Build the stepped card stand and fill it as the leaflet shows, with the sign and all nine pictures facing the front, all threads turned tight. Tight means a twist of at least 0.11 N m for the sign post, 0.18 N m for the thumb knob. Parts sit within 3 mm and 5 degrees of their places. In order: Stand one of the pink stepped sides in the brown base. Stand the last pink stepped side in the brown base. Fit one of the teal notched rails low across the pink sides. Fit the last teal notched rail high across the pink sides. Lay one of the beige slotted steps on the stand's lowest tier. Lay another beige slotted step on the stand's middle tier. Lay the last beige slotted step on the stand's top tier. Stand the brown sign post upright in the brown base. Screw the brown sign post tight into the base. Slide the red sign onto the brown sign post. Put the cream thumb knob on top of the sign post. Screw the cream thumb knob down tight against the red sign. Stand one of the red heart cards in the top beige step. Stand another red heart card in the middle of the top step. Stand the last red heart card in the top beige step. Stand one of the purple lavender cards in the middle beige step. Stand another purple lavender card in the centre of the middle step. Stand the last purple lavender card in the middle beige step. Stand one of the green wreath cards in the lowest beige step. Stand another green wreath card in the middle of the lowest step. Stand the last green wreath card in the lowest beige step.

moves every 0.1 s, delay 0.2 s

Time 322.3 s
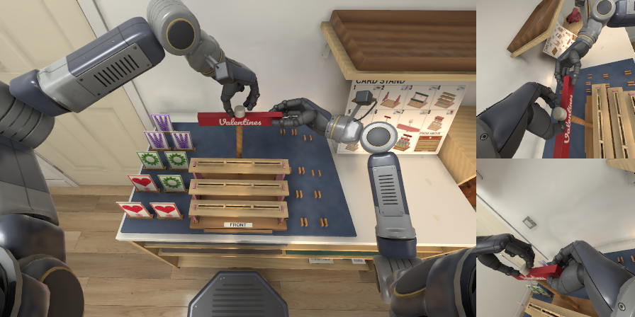C555 R525589352403526498498501600019t515529624i521564626m504564625r488564622l473566609e586618261 L502581352500600500416500446036t516479624i524428625m506428625r490459563l478460556e410550310 E500554

L500500499499476500500
L499500498500460500500l501500502e509488504
L500499498500452500500r500501501e522500512
L501498499500450500500
L501499500501467500500
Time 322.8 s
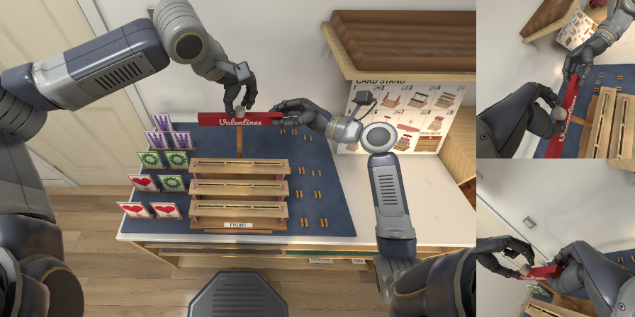C555 R525589352403526498498501600019t515529624i521564626m504564625r488564622l473566609e586619261 L502581352500600499438499421036t515479624i524428625m506428625r490459565l478460559e411545311 E500554

L500499499501487500500
hold
Lt500497500i500503500m500503500
Lt500495500i500505500m500505500
Lt500495500i500505500m500505500
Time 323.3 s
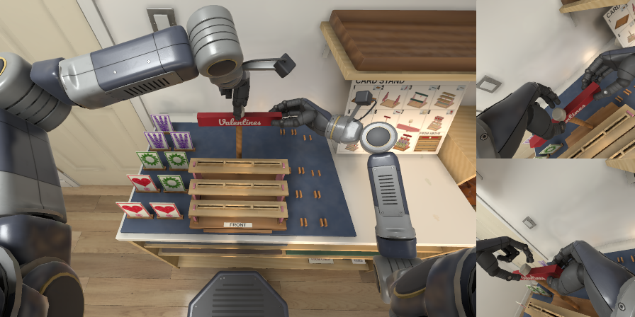C555 R525589352403526498498501600019t515529624i521564626m504564625r488564622l473566609e586619261 L502581352501600500483500401036t515479624i524428625m506428625r490460566l479460559e419543315 E500554

Lt500496500i500505500m500505500
Lt500496500i500505500m500505500
Lt500497499i500501499m500501499
Lt501487496i499505498m500504497r500499498l500500498
Lt502477493i499509497m500509496r500500497
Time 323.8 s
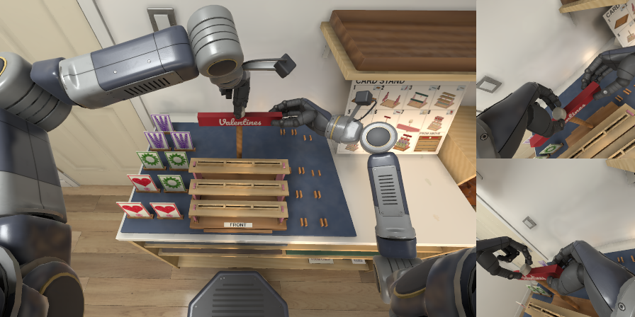C555 R525589352403526498498501600019t515529624i521564626m504564625r488564622l473566609e586619261 L502581352500600500483500401024t515474625i524435626m506435625r490460566l479460559e420543315 E500554

Lt503474490i498512496m499512495r500500497l500500497
Lt503473490i498513496r500500497
L500499500500503500500i498514496m500513495r500500497l501499498
L500499500500520500500t503475491i498513496m500512496r500500497l501499498
L499500499500539500500t502477492i498511496m500510496r500500497l500499498
L500500499500548500500t500479493i499510497m500508497l500500498e478518490
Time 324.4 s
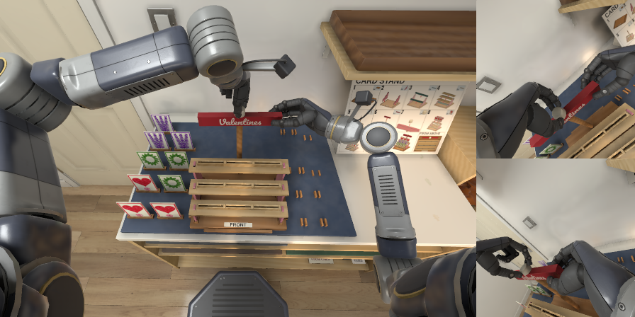C555 R525589352403526498498501600019t515529624i521564626m504564625r488564622l473566609e586619261 L502581352500600500481500402020t515471624i524436625m506436624r490460562l479460556e419544315 E500554

Rt500501500 L500499499500548500500t496481494i499510497m500506498r500499497l500500498
L501499498501537499500t494483494i499510497m500505498l500499498
L501500498501518499500t491485495i499509497m501504498l500499498
Rt500502500 Lt490486496i499509498r499499499
Lt489485496
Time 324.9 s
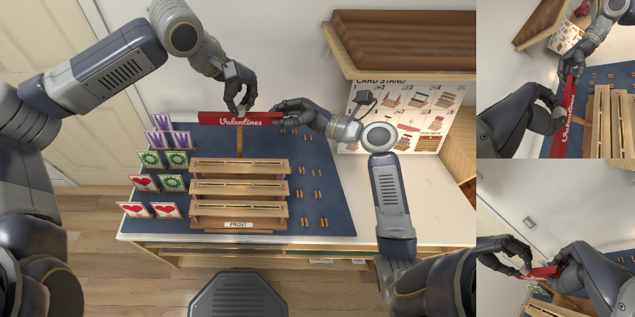C555 R525589352403526498498501600020t515528624i521564626m504564625r488564622l473566609e586618261 L502581352500600500419500442019t522470624i523435625m505438624r490459557l479459552e411553311 E500554

Rt500503500 Lt489484495r500499499
Lt495492498i500505499m500502499
Lt501500500i500500499m500501500r500501500
Rt500503499 Lt501502500i500498500m500499500r500501501
Rt500503499 Lt500503500i500497500m500498500
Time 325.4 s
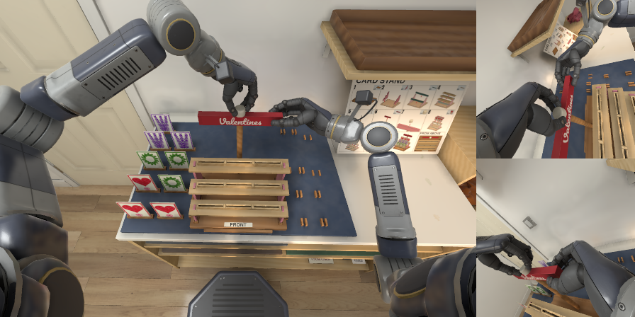C555 R525589352403526498498501600020t515529625i521564626m504564625r488564622l473566609e586618261 L502581352500600500417500445020t521471624i524435625m506437624r490458556l478458551e411554311 E500554

Rt500503499 Lt499503500i500496500m500496500
Lt498505500i500495500m500493500r500500502l500501501
Lt496504500r500502503l501503503
Lt495503500m501496501r500501505l500502505
Li500499500l500501503
